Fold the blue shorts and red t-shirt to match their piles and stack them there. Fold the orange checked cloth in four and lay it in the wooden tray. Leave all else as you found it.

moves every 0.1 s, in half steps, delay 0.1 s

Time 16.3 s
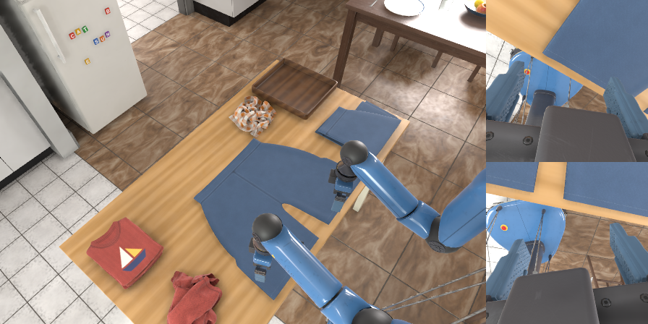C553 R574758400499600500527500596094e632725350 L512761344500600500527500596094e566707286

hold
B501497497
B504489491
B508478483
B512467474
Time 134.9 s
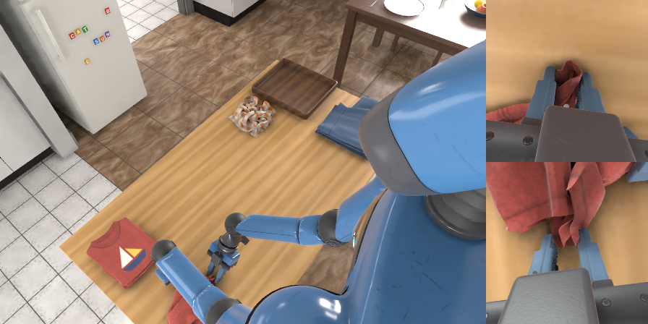C553 R469804348464582456422500563028e559720353 L438806347500600500570500572027e488715294

L498504500500500500490
L500504500
hold
R498506500500500500491 L500504500500500500491
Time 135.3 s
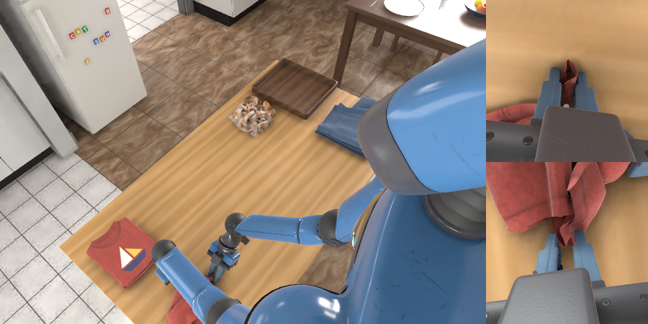C553 R469804348464582456422500563018e559720353 L438806347500600500570500572017e488715294

L500502500500500500491
L500504500500500500491
L498504500500500500496
hold
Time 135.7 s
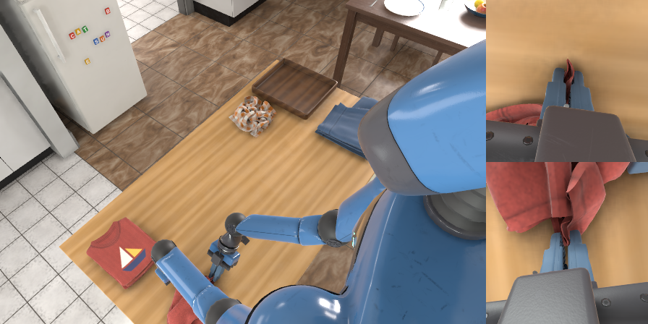C553 R469804348464582456422500563009e559720353 L438806347500600500570500572009e488715294

hold
R498504500500500498495 L498504500500500500495
L498504500500500500495
R498506500500500500500 L498504500500500500495
hold
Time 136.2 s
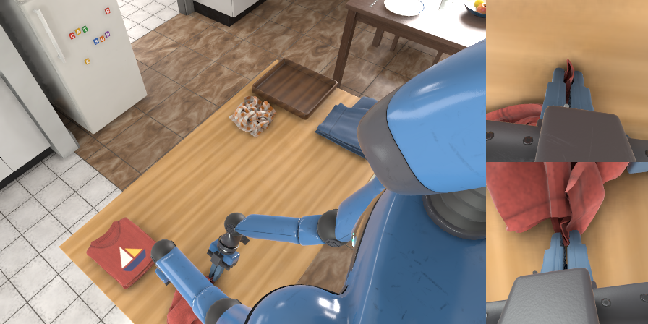C553 R469804348464582456422500563008e559720353 L438806347500600500570500572008e488715294

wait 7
R500504498
L500502500
R500506498
L500504500
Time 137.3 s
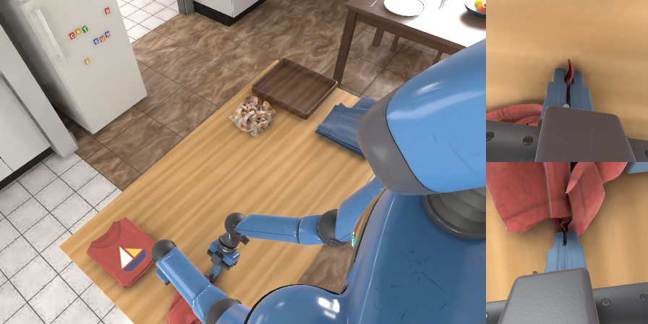C553 R469804348464582456422500563002e559720353 L438806347500600500570500572008e488715293

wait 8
R500504498
hold
R500506498 L500502500
hold
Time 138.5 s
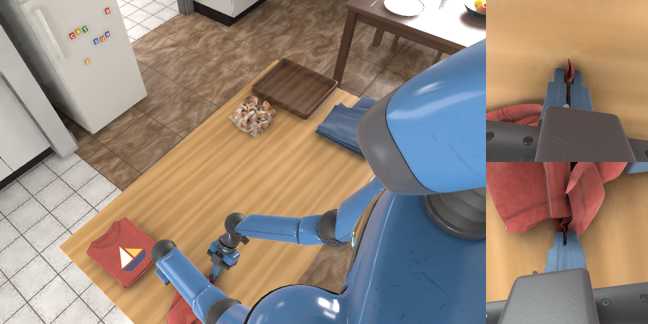C553 R469804348464582456422500563002e559720353 L438806347500600500570500572008e488715293

L500504500
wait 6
R500504498
hold
R500506498
L500502500
hold
L500504500
hold
hold
hold
hold
hold
R500504498
hold
R500506498
L500502500
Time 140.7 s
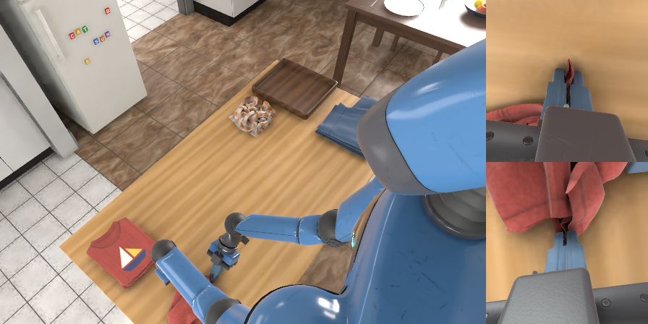C553 R469804348464582456422500563002e559720353 L438806347500600500570500572008e488715293

hold
L500504500
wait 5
R500504498
hold
hold
R504490503 L500488500
R507474507502502500500 L502470500502500502500
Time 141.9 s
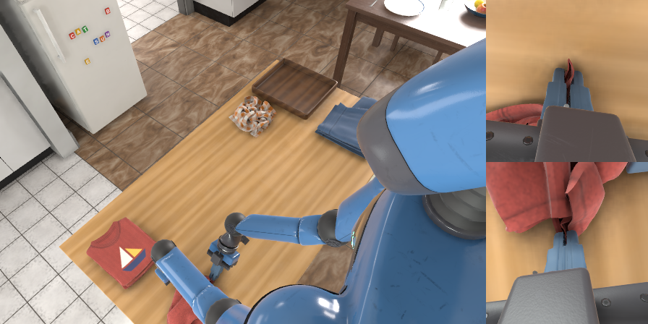C553 R469804348464582456422500563002e559720353 L438806347500600500570500572008e488715293

R508452513506504503500 L506450503503500505500
R516440518506504503500 L510436501505500505500
R517434523506504503500 L510432501505500507500
R519436525507506505500 L510434501505500507500
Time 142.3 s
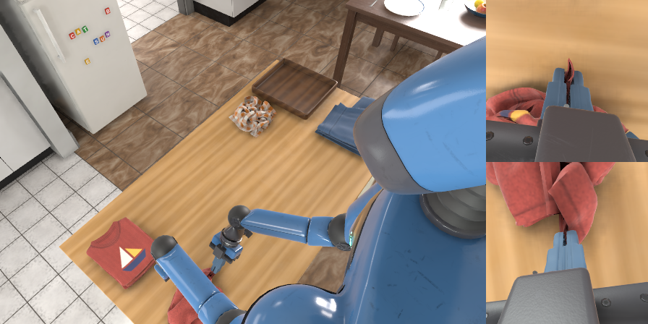C553 R472793352462583460424496565002e567723351 L440794347497600503569500572008e493718288

R518440529507506505500 L509436505505500509500
R518442531510506503500 L511438508507500509500
R518442533511506506500 L513442508507500509500
R521444535511506506500 L513442508509500509500
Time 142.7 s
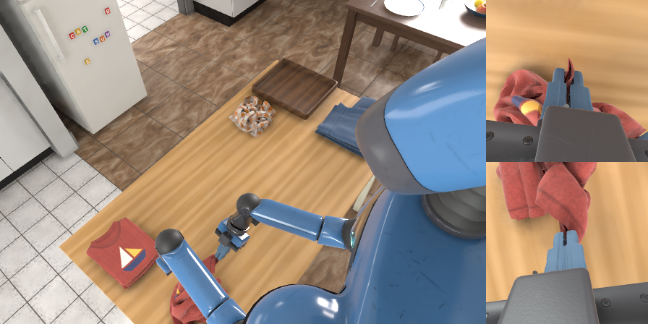C553 R476779358457584468427489568002e575724349 L442779349490599508569501572008e499721283

R523446538511506506500 L517442510508500511500
R521446539511508506500 L519444511508500511500
R523446540513508506500 L516444512510500512500
R522446542515508508500 L518444515510500512500
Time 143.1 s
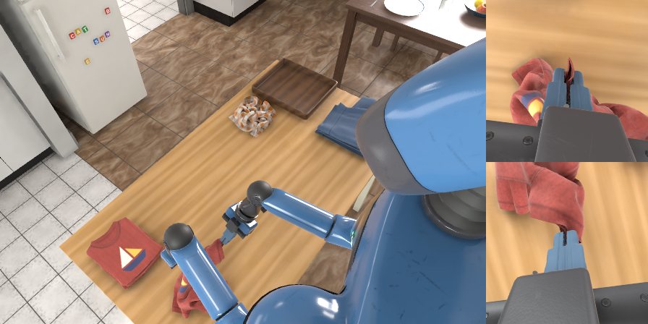C553 R481766367451585478432479570002e581725347 L446767351481597515569502572008e504722279

R520448541515508508500 L518444515510500514500
R520446543515508506500 L518444513510500514500
R520446541515508508500 L518444513510500514500
R520444541515508508500 L516444512510500514500
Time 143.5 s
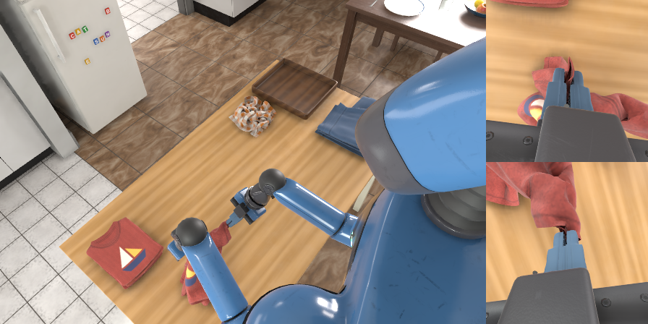C553 R486754376446583491438467571002e586725345 L450754354471593523569503572008e507723276

R520442541515508508500 L518442513512500514500
R519444539517508508500 L518442513512500514500
R517444539517508508500 L518442513512500514500
R517442539517508508500 L518440513510500516500
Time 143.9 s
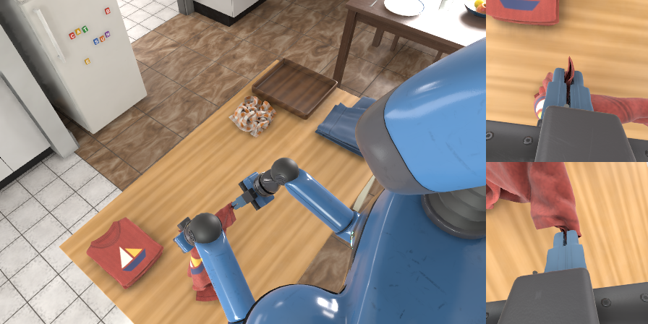C553 R491741385440580505445455570002e589725344 L454741357462587531568504573008e510724274

R518440541517506508500 L516440512510500516500
R518440541519506509500 L516442512512500516500
R514440540519508511500 L518442513514500516500
R514440540519508511500 L518440513514500516500
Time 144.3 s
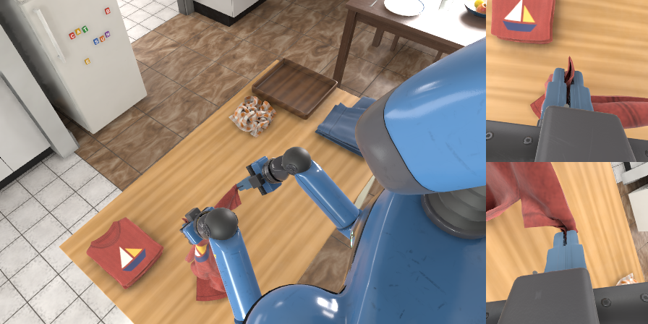C553 R495728394435574518452442566002e589725343 L458727360452578539568505573008e511724274

R516438541521508511500 L518440513512500516500
R514440540521506509500 L516442514512500518500
R513454534517506508500 L512452512510500516500
R510468526511504506500 L509466507507500509500
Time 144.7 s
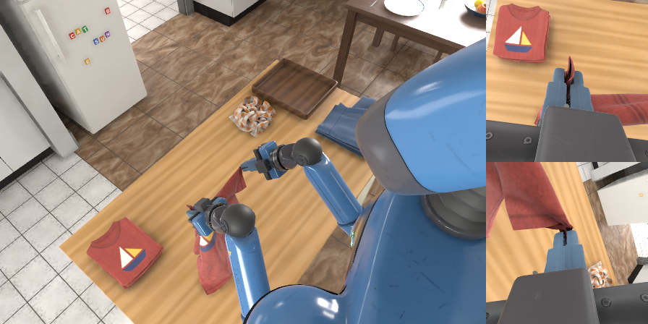C553 R498714403431565532460429558002e588725344 L462714363443567546567506574008e513724275

R506482513 L504484501503500505500
R501494504502502500500 L498496498
hold
R502502502
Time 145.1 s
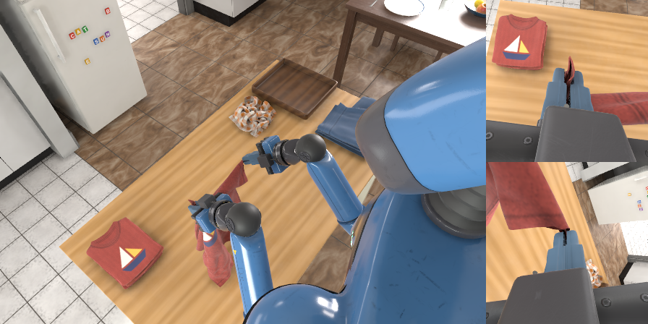C553 R499711405430562534462426556002e587725344 L464711364441564549567505574008e513724275

hold
hold
hold
hold
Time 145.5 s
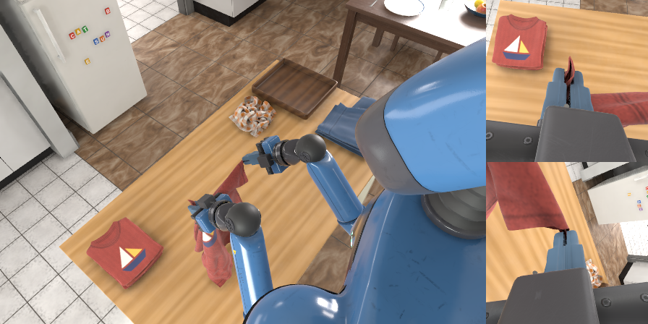C553 R499711405430562534462426556002e587725344 L464711364441564549567505574008e513724275

hold
hold
hold
hold
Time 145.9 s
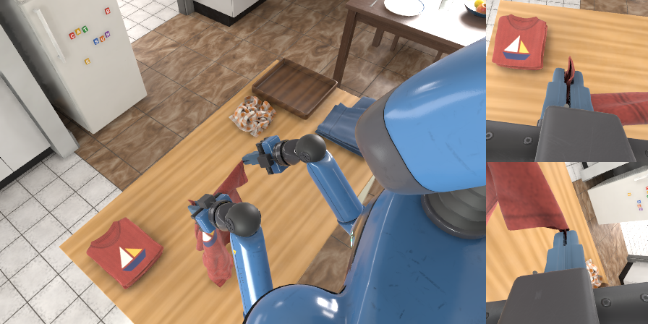C553 R499711405430562534462426556002e587725344 L464711364441564549567505574008e513724275

hold
hold
hold
hold
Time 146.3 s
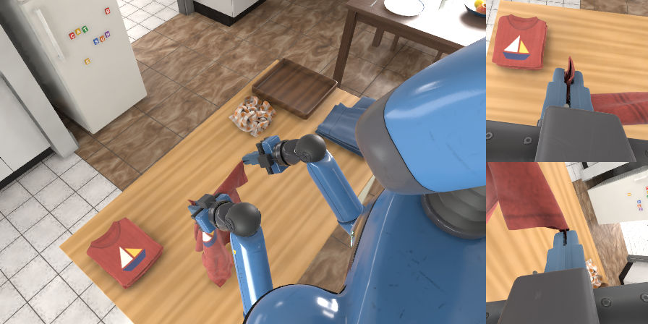C553 R499711405430562534462426556002e587725344 L464711364441564549567505574008e513724275

hold
hold
hold
hold
hold
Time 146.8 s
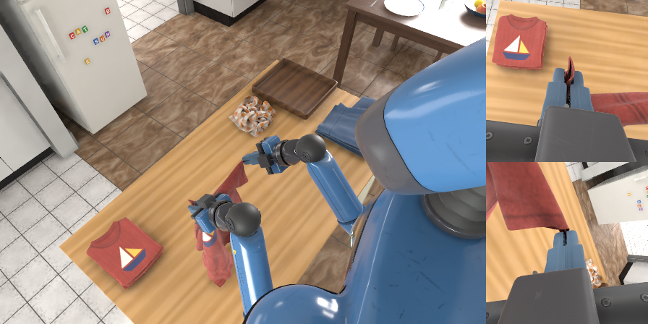C553 R499711405430562534462426556002e587725344 L464711364441564549567505574008e513724275

hold
hold
hold
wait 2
R493510491494502499500
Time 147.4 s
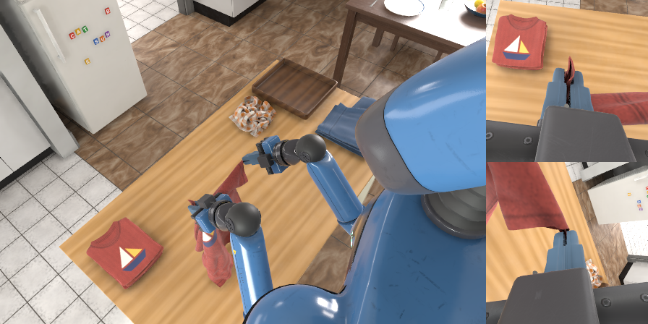C553 R499711405430562534462426556002e587725344 L464711364441564549567505574008e513724275

R482518481486500500500
R481522479482498501500
R483524479480498501523
R490520486484496500500
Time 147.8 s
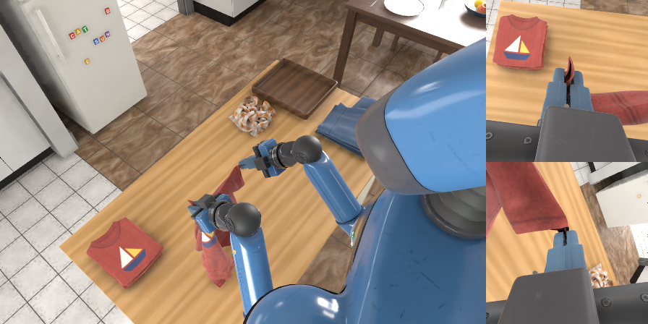C553 R496714402429564528462431562002e586725345 L463711364441564548567506574008e513724275

R497512493488496500540
R500508498490498501540
R500508498490498501540
R500510498488496500536
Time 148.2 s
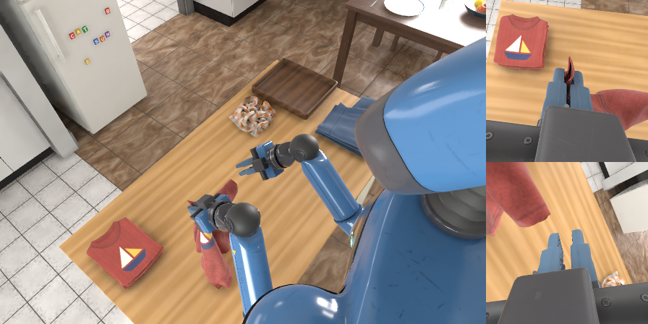C553 R494717400428567520461438568021e585725346 L463711364441565548567506574008e513724275

R500510498486496502527
R498508500484496502500
R498510500484496502505
R500510498481494503500
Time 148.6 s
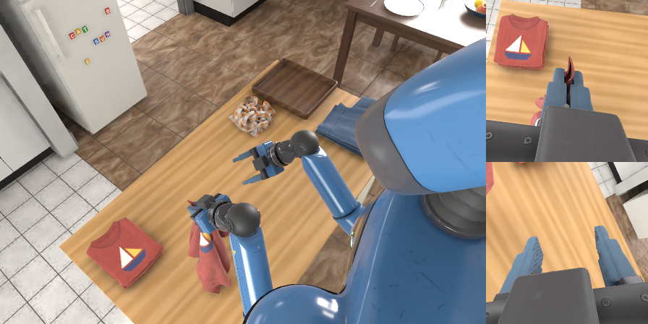C553 R494720400427568511460445573062e584725347 L463711363441565548567506574008e513724275

R501510496479494505504
R499510496479492505500
R499512496477492505504
R498512498477492505500
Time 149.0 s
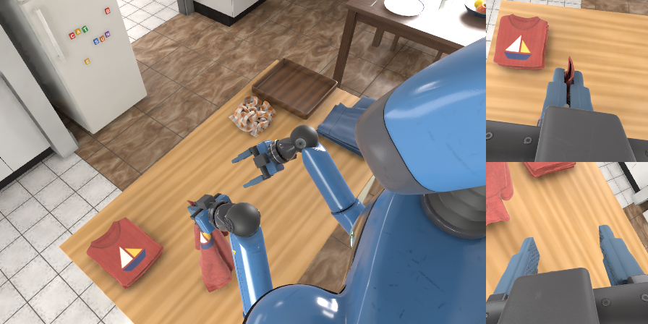C553 R494722399425566497458455579071e583725349 L463711364441565548567506574008e513724275

R498512498475490507500
R499512496473488508500
R497512495473488508504
R497514493473486508500
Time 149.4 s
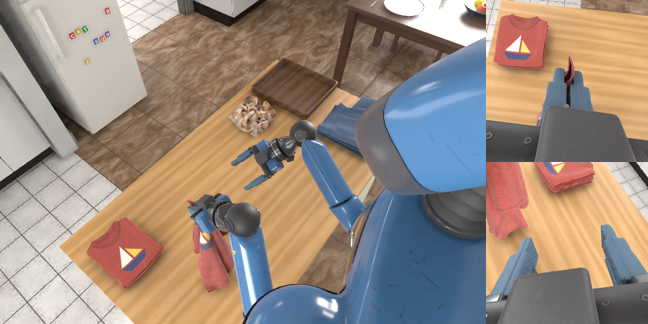C553 R494725399422559478453469583075e581724352 L463711363441565548567506574008e513724275

R499514494472486510500
R499512494470486512500
R499512494470484512500
R497510495476486511500
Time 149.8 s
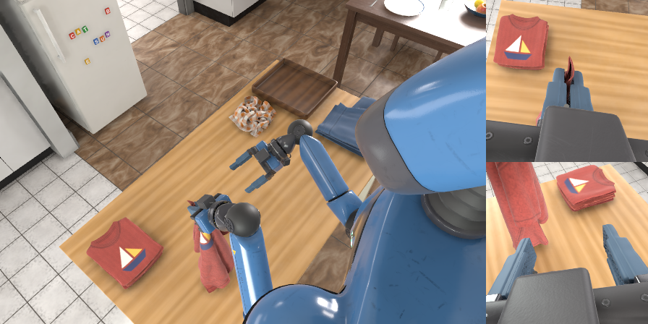C553 R493728397422546458446484583079e579724356 L463711364441565548567506574008e513724275

R498508498484490510500
R500504498491494505500
hold
hold
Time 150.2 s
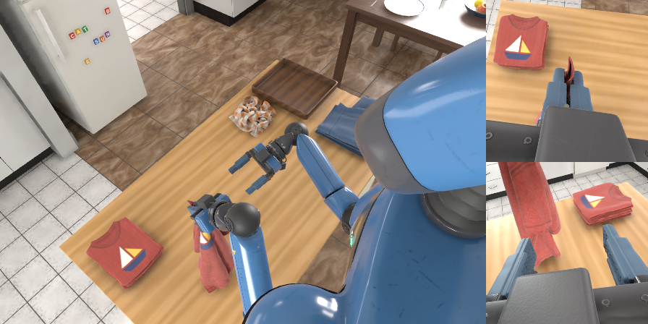C553 R493730397423534446440491580079e577723360 L463711364441565548567506574008e513724275

R500500498
hold
hold
hold
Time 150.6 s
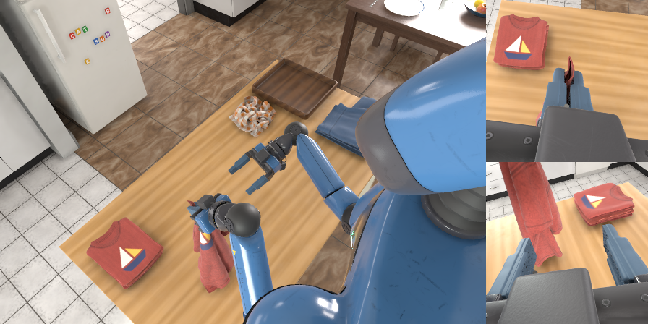C553 R493730396423534446440491580079e577723360 L463711363441565548567506574008e513724275

hold
hold
hold
hold
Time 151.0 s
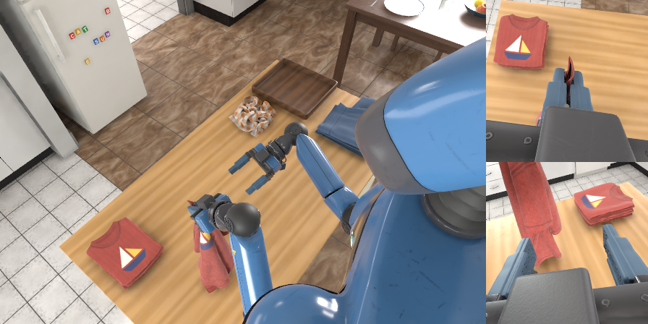C553 R493730397423534446440491580079e577723360 L463711364441565548567506574008e513724275

hold
hold
hold
R495498491498498502500
R489494478493496503500
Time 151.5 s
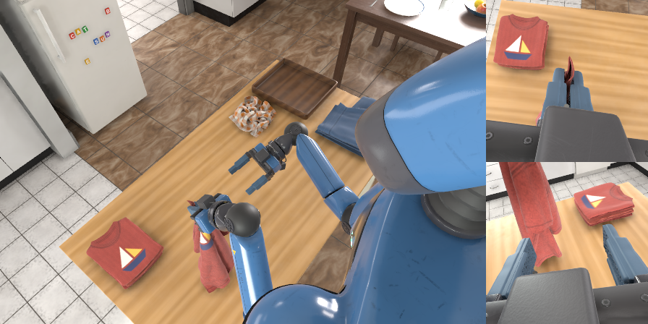C553 R492730396423534446440491580079e577723360 L463711364441565548567506574008e513724275

R482492467489494505500
R477490460489492507497
R476490456489492508500
R476490456487492508500
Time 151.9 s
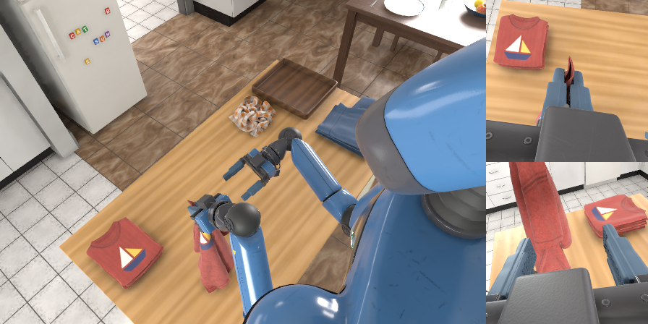C553 R488728389425526439436495577079e577723359 L463711364441565548567506574008e513724275

R476490456487492508500
R476490458487492508496
R476490456487492508500
R478488458489492508500
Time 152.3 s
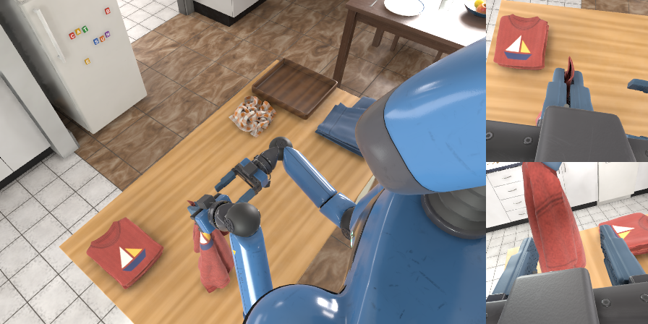C553 R482726379428515433432498573073e576723357 L463711364441565548567506574008e513724275

R483492465491492507500
R487494476493494505500
R493496489
hold
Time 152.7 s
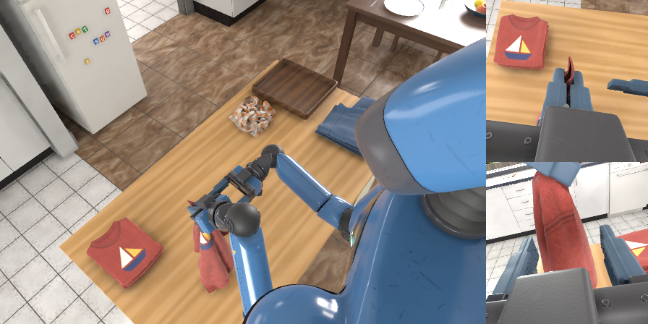C553 R479724372431507428428500569073e575723357 L463711363441565548567506574008e513724275

hold
R497498495
R493498489
R488496482498500502500
R485496480
